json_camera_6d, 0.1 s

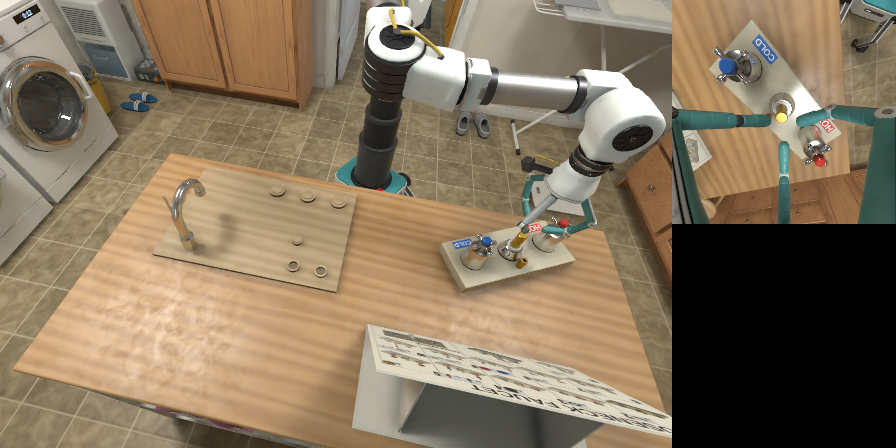R 424 18 740, -4 59 81, 82 -44 36, 37, tips 0 -25 167, 21 12 167, -22 13 167. Base. Camera 698, 5 -59 -81
{"arm": {"position": [0.424, 0.018, 0.740], "rotation": [-0.565, -0.680, 0.467, 0.824, -0.436, 0.363], "gripper": 0.037, "thumb": [0.000, -0.025, 0.167], "index": [0.021, 0.012, 0.167], "middle": [-0.022, 0.013, 0.167]}, "base": [0.000, 0.000, 0.000]}

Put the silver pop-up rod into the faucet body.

{"arm": {"position": [0.426, 0.002, 0.716], "rotation": [-0.565, -0.682, 0.464, 0.824, -0.435, 0.364], "gripper": 0.038, "thumb": [0.000, -0.025, 0.167], "index": [0.021, 0.013, 0.167], "middle": [-0.022, 0.013, 0.167]}, "base": [0.000, 0.000, 0.000]}
